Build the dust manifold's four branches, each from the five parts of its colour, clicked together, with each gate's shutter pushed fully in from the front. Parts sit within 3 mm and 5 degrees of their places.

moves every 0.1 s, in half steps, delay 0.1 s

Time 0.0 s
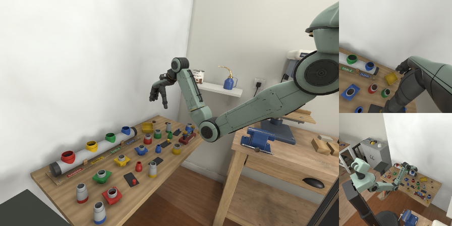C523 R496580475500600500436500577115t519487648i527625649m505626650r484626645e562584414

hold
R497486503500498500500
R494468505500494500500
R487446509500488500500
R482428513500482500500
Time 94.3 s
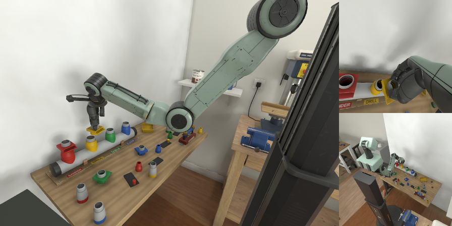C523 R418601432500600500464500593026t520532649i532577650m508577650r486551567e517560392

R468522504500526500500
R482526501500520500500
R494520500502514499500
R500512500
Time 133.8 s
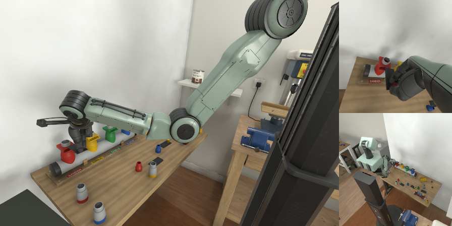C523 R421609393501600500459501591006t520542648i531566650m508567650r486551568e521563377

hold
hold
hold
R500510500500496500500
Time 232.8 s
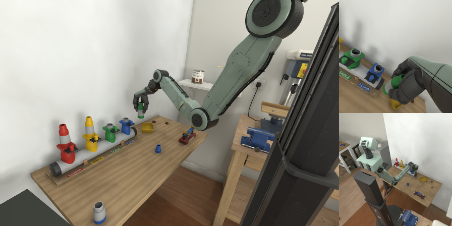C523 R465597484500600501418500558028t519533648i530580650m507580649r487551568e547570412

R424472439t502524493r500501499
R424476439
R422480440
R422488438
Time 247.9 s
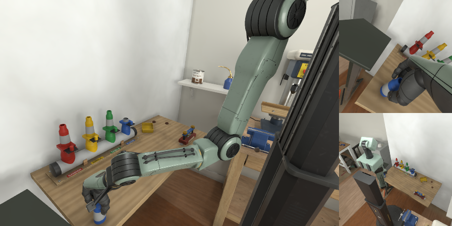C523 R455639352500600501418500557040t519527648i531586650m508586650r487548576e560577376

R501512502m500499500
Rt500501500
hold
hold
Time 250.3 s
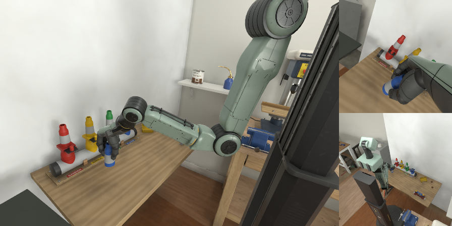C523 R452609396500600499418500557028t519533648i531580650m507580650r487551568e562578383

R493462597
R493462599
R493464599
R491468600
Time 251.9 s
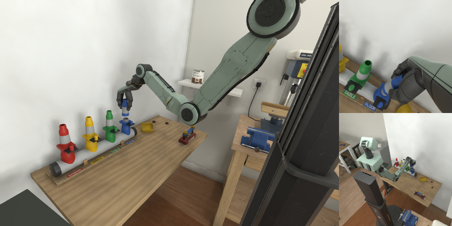C523 R447594480500600499418501557028t519533648i531580650m507580650r487551568e536565415

R498518509
hold
hold
hold
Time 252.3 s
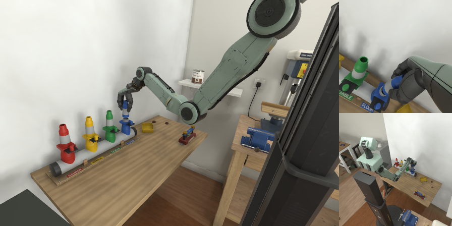C523 R447597482500600500418500557028t519533648i531580650m507580650r487551568e537565415

R501510496504500499500
R502518491506500500500t502524493i498487497m500487495r500501500
R502522491
R499520496502500499500
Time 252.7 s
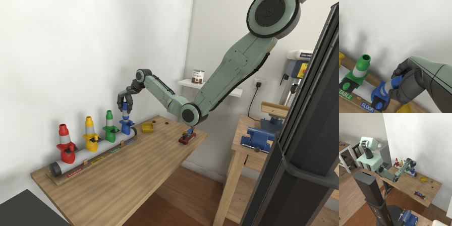C523 R447600481500600503418498557028t519533648i531579650m507580650r487551568e538567413

R500520500
R501522502
R502526499
R501526498
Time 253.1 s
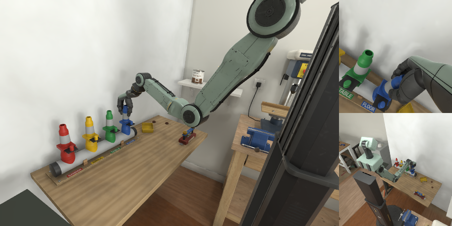C523 R447604481500600503418498557028t519532648i531579650m508580650r487552568e539567413

R503534497499500498500
R503542497497500497500
R503544497
R503538497
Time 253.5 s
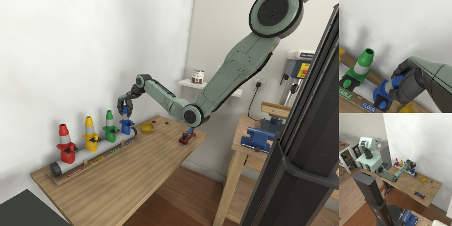C523 R447605481499600503418497558028t518532648i531579650m507579649r487552568e539567413

R503526497
R501514498
R502506499499500498500
R502500499
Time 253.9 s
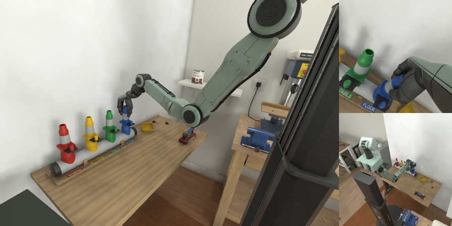C523 R446605481500600503418498558028t519532648i531579650m507579649r487552568e539567413

R501496498
R500496500
R500496500
hold
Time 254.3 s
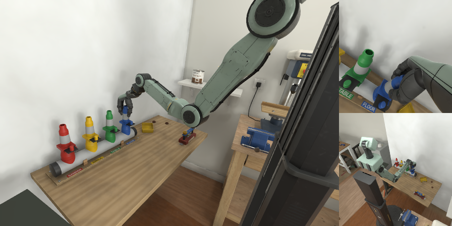C523 R447604481500600503418499558028t519532648i531579650m508580650r487552568e539567413

hold
Rt501513497i499494498m500493498
R500500500t500501500i500499500m500499500
Rt500499500i500501500m500501500
hold
Rt500500499i500501500m500501500
R502498499i500501500
R502494499t500496500i500505500m500505500r500500501
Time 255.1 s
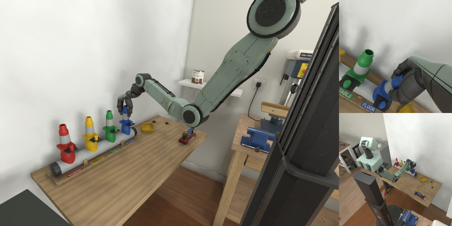C523 R447604481500600503418499558033t518530648i531581650m507582650r487552568e539567413

R499488498t501493500i499509499m500508499r500498505
R499472498t501494501i500507500r500499506
R500454500i500503500m501503500r500499506
R500430500r500499506
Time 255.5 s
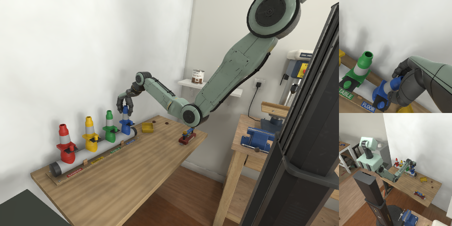C523 R447600480500600503418498558047t519524648i531589650m508589649r487550573e538567413

R502414499r500498505
R514414490500504500500r500499504
R532424479498510499500
R553446465498514499500
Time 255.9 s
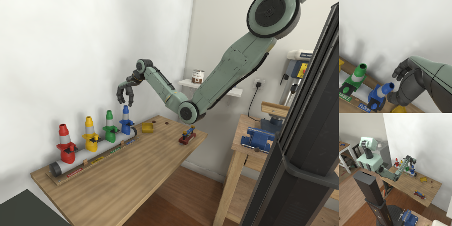C523 R449582479500600503420498560047t519523649i531589650m508589650r487548579e535565415

R569470455498516501500
R577488448498516499500
R579498446498516499500
R579508448498516499500
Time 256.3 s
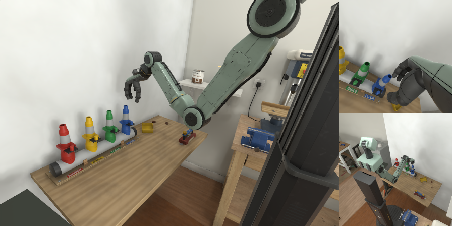C523 R464576469500600502427498569047t519523649i531589650m508589650r487549580e545571406

R576516451496516499500
R563528458496514499500
R550540468497512497500
R530540480499508496500
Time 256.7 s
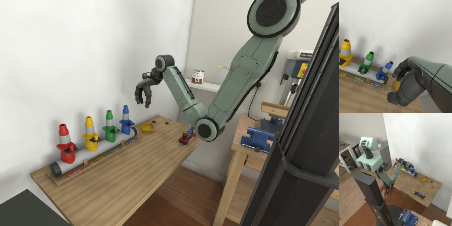C523 R479580459499600501436499577047t519523649i531589650m508589650r487549580e557576396

R512534491499504498500
R503520497
hold
hold
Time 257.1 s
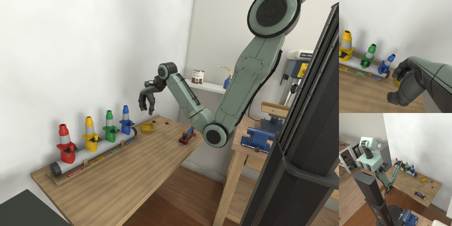C523 R482586457500600500438500578047t519523649i531589650m508589650r487549580e561577394

R500500500
hold
hold
hold
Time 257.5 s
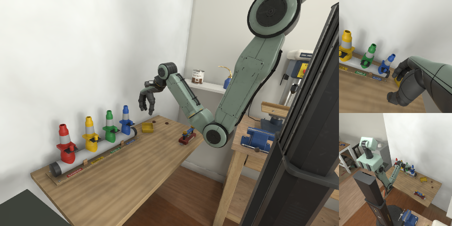C523 R482586457500600500438500578047t519523649i531589650m508589650r487549580e561577394

hold
hold
hold
hold
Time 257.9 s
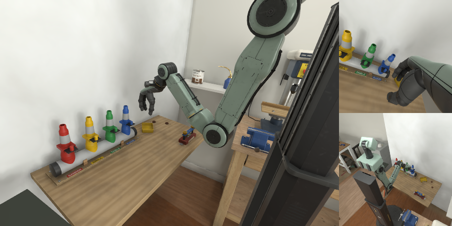C523 R482586457500600500438500578047t519523649i531589650m508589650r487549580e561577394

done
